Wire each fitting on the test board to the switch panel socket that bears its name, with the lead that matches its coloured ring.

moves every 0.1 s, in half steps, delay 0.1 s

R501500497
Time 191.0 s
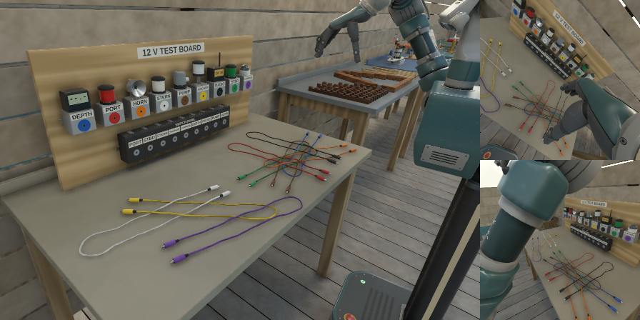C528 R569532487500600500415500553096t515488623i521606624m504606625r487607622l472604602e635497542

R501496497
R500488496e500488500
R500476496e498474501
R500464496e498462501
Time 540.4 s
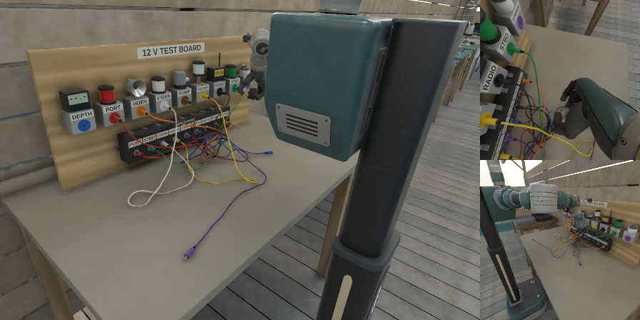C528 R504582534444583504572545553014t517526607i517568608m507544575r490540566l478539560e594518509

R517542486505552488500
R517542486504552486500
R517542486501552486500
R517542486498550486500e448508512
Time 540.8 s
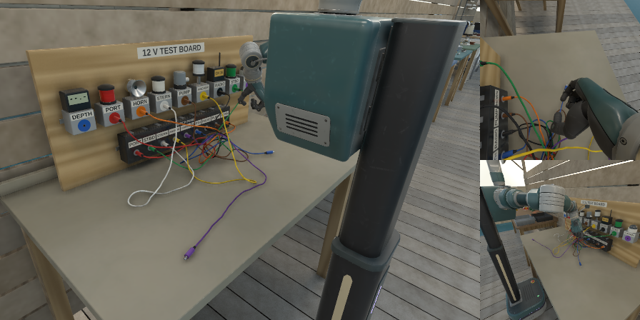C528 R508592533458587526590536524014t517526607i517568608m507544575r490540566l478539560e584520512

R517542486498550486500
R515542487497552487500
R515542487495552488500
R515540490494552487500
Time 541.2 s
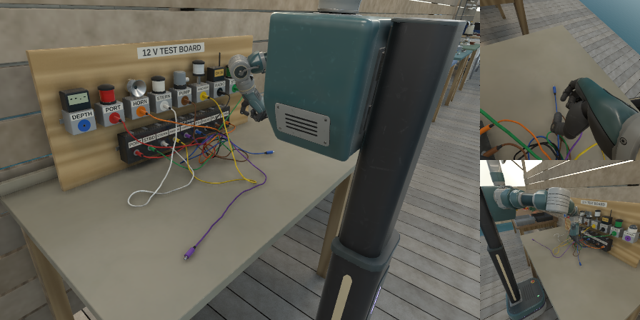C528 R513601531479591536596527488014t517526607i517568608m507544575r490540566l478539560e573522514

R515540490494550487500
R515542490493550488500
R518542490491550489500
R519540492489550491500
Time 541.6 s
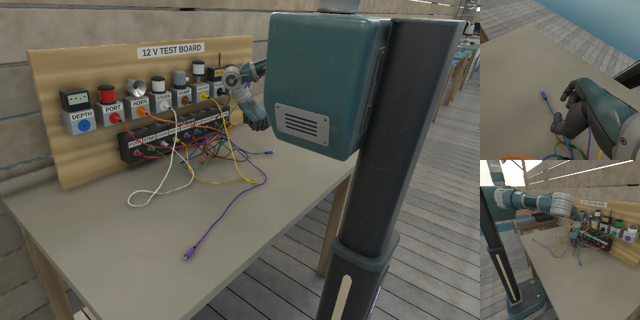C528 R517610530502593536586517452014t517526607i517568608m507544575r490540566l478539560e565528514

R518540493489550491500
R518542493489552493500
R518540493488550495500
R518538493489546496500
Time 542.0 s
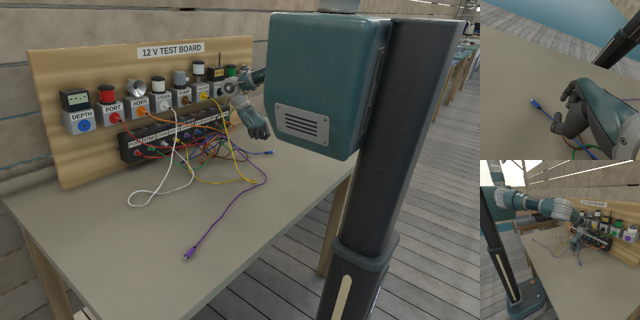C528 R521619528519595524563507423014t517526607i517568608m507544575r490540566l478539560e561534513

R518536493489540496500
R518536493493528498500
R518534493497514500500
R512522493e497506500
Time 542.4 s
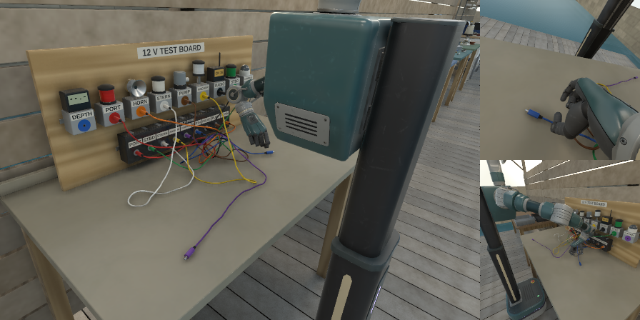C528 R526627527527596512542500409014t517526607i517568608m507544575r490540566l478539560e560540512

hold
hold
R500498497500500500500
R503498500
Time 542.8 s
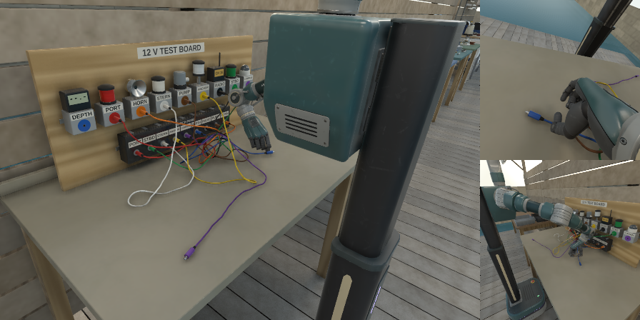C528 R527629526527596512541500409014t517526607i517568608m507544575r490540566l478539560e560540512

R508504509
R514508520
R519514526
R523518530
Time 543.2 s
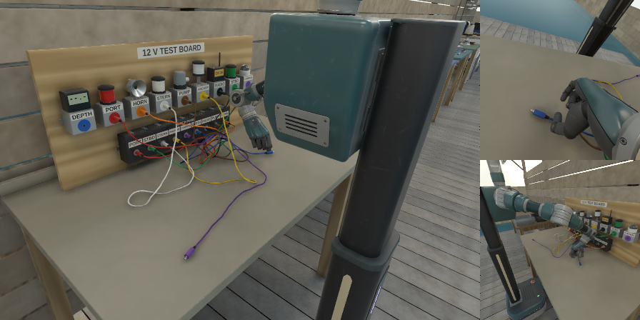C528 R528630530527596512541500409014t517526607i517568608m507544575r490540566l478539560e560541511

R523524530
R518528524500498500500
R510528512
R505526503
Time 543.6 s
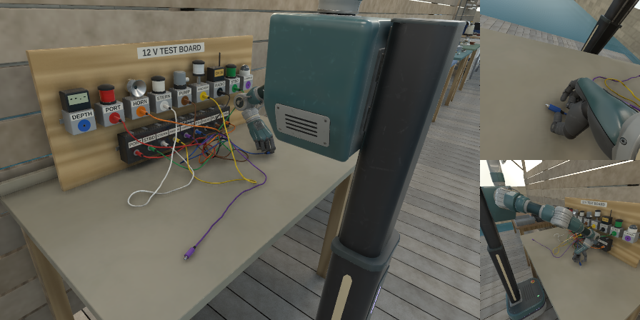C528 R532636536527596511541499409014t517526607i517568608m507544575r490540566l478539560e557544510

R502520499
R500516497
hold
R499502496
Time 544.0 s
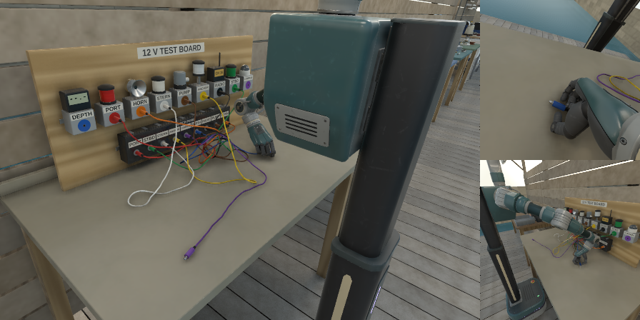C528 R533640536527596512542499409014t517526606i518568608m507544575r490540566l478539560e555548509

Rt500503500i500497500
Rt500505500i500495500
hold
Ri501495500
Ri501495500
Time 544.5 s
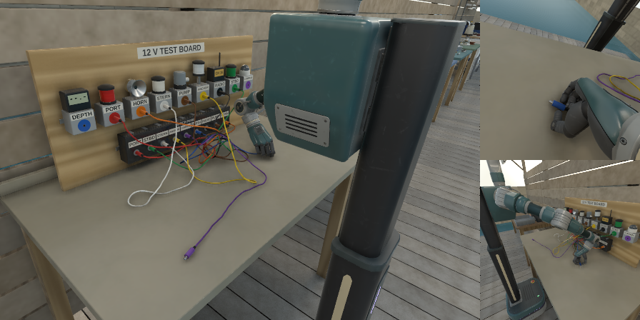C528 R533640536527596512542500409009t518530606i518564608m507544575r490540566l478539560e555548509

Rt500502500
Rt499502500i500495500
Rt499503501
Ri500498501
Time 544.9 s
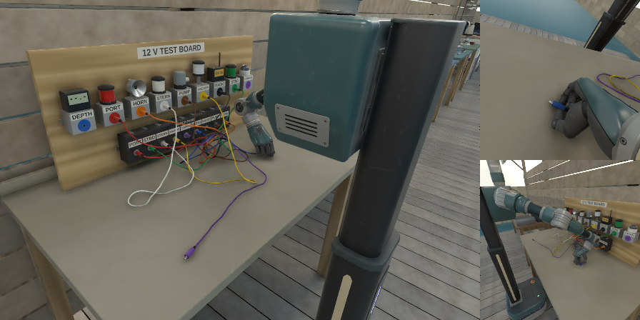C528 R533640536527596512542500409004t518532606i519559607m507544575r490540566l478539560e555548509

Rt500503499i500498499m500500499r500500499l501500499
Rt501507497i502494496m500500497r500500497l501500497
Rt501510495i502491494
Rm500500497r500500497l501500497
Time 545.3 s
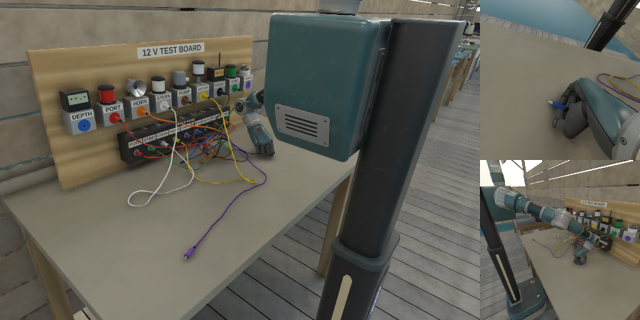C528 R533640536527596512542499409002t518534606i519557607m507544573r490540565l479539558e555548509

Rt501510496i501490495m500500497r500500497l501501497
Rm500500497
Rm500500497r500500497l500500498
Rm500500497l500500498
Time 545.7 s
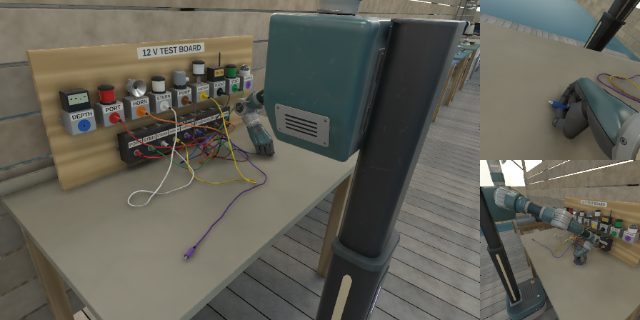C528 R533640536527596512542500409001t518535605i519557607m507544569r490540561l479540555e555548509

Rm500500497r500501497l500500498
hold
Rm500500497r500501498l500501499
hold
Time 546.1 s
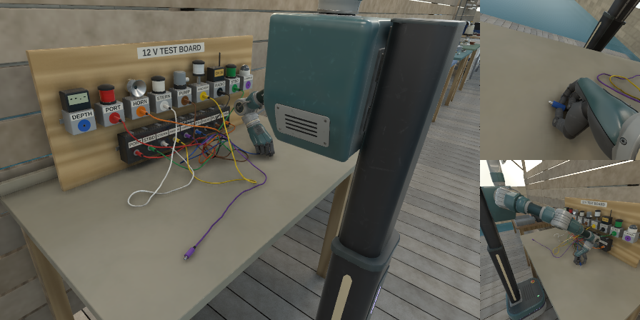C528 R533640536527596512542500409001t518535605i519557607m507544566r490541558l479540552e555548509

Rt501513493i502488493m500501498r500501499
R500494497t503522486i505480486m500501500r499502500l500501500
R502486496t504528479i505474478
R502474496t505527481i503476480m500500499r500501499l500501499
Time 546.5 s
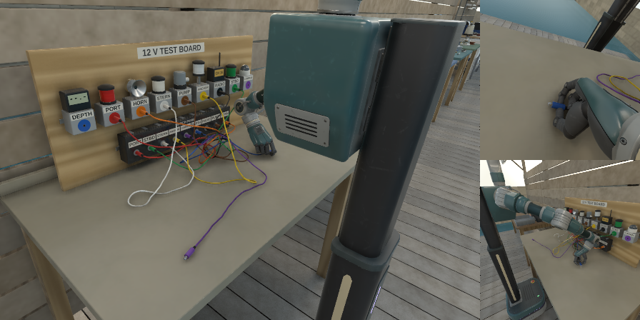C528 R533640536527596512542499409000t517535605i521556607m507545564r490542557l478541552e555548509

R503460495t505524484i504478484m500501498r500501498l500501498
R503444495t505520488i504480488m500501497
R502432496t504516491i503484491r500501498l500501498
R500432497t504514492i503486492
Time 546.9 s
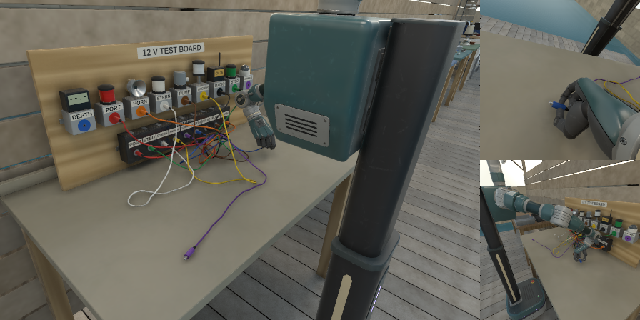C528 R533631536527596512542500409000t517536606i519556608m507546561r490543555l478542550e559543511

R499440498m500500501l500500501
R499452498
R499466498t502515492m500499501r500500501
R500482497
